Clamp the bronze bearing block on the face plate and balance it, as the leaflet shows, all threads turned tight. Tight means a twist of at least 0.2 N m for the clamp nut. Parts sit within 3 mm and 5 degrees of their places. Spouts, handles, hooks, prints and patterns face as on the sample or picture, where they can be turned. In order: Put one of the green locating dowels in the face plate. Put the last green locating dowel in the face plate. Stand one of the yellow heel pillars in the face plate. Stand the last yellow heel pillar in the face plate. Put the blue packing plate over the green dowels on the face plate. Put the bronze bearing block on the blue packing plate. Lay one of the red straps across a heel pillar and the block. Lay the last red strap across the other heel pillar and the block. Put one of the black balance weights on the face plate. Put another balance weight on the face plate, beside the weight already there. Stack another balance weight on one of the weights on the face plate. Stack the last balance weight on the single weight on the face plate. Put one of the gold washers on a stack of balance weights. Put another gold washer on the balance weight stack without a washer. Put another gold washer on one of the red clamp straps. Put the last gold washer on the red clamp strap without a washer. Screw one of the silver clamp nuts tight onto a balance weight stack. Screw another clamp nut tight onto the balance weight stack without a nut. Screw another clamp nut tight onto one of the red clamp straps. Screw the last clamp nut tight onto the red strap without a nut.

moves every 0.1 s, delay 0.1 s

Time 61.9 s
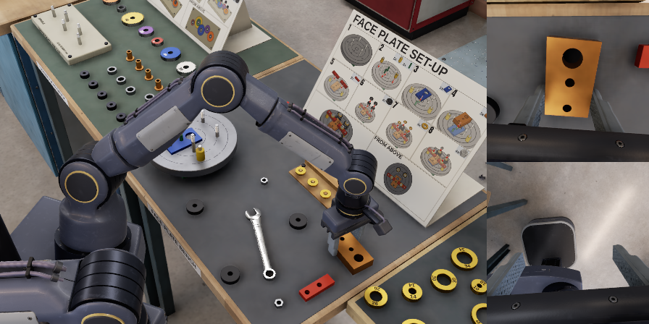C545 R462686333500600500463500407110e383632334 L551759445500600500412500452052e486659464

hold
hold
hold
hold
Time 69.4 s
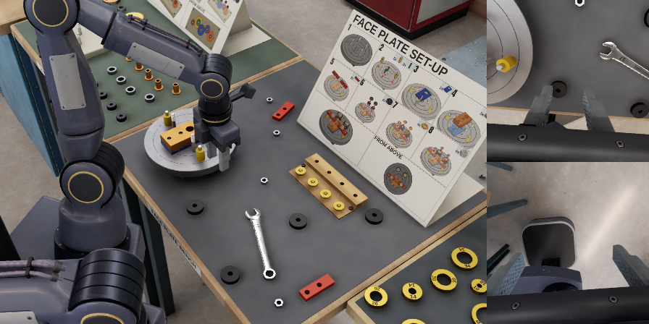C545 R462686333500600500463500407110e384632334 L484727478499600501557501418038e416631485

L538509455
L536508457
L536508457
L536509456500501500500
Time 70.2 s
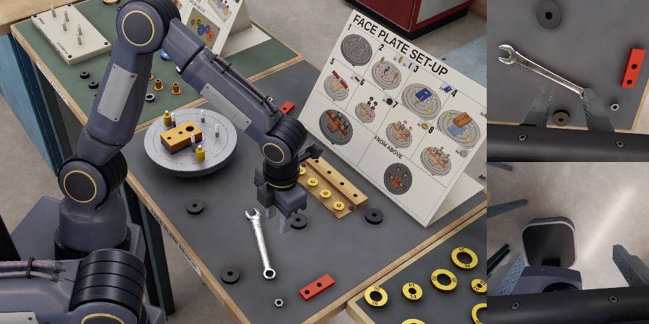C545 R462686333500600500463500407110e383632334 L516735440499600500555501417038e458637475

L534509459
L528514466500501499500
L521519475
L511522487
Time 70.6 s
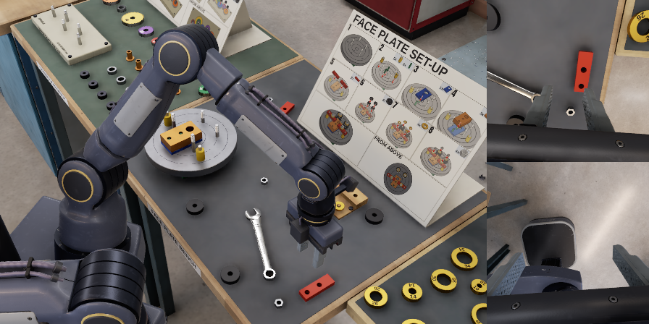C545 R462686333500600500463500407110e383632334 L530740423500600500555500416038e473646464

L504520495
L501513499
hold
hold
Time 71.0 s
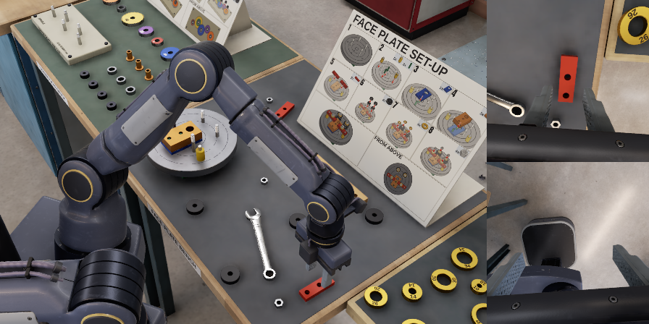C545 R462686333500600500463500407110e383632334 L533748419500600500554500416038e479650460

hold
L499499501
hold
L499499502
hold
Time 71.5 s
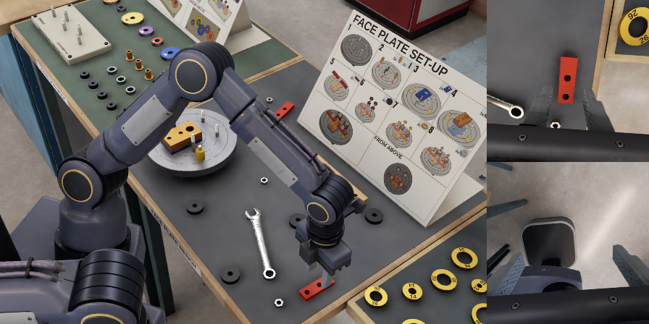C545 R462686333500600500463500407110e383632334 L533748419500600500554500416038e479650460

hold
L499499500
hold
L499500500
L499507500
L499515500
L499521500
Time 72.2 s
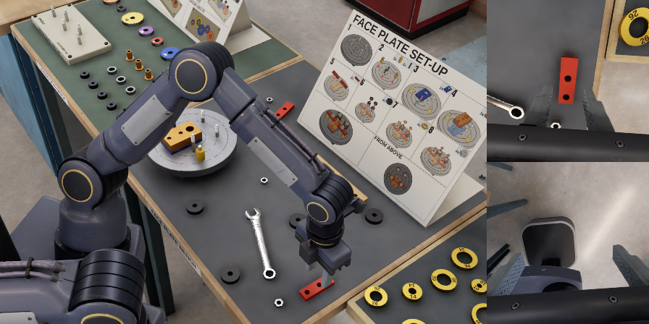C545 R462686333500600500463500407110e383632334 L533750419500600500554500416038e480651459

L499522500
L498518500
L499511501
L499506500
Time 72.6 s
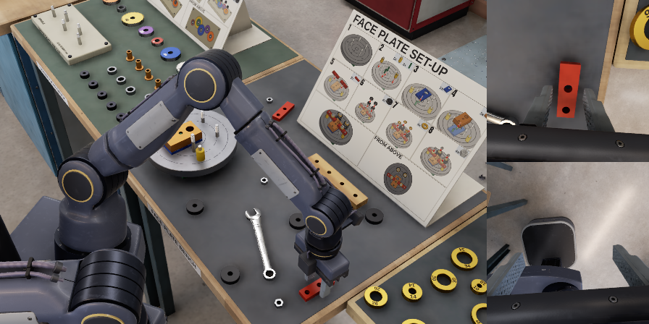C545 R462686333500600500463500407110e383632334 L533758419500600500554500416038e482654458

hold
L499499500
L499499501500500500462
hold
hold
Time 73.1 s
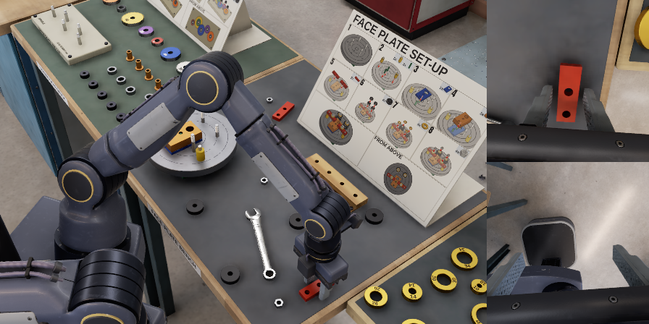C545 R462686333500600500463500407110e383632334 L533760419500600500554500416038e483654458

hold
hold
L499499500
hold
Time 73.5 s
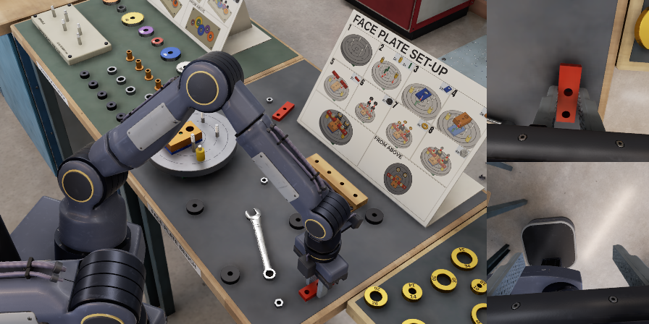C545 R462686333500600500463500407110e383632334 L533760419500600500554500416023e483654458

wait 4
L500499499
hold
hold
hold
L498488502
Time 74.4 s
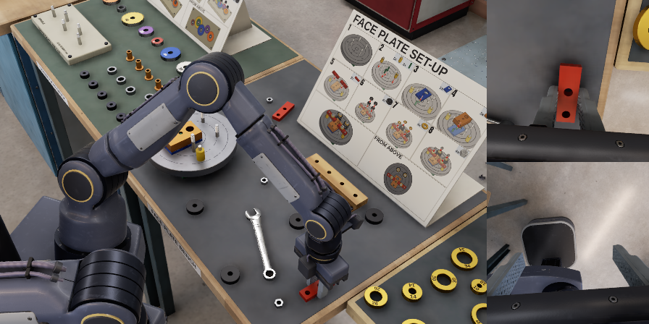C545 R462686333500600500463500407110e383632334 L533760419500600500554500416023e483654457

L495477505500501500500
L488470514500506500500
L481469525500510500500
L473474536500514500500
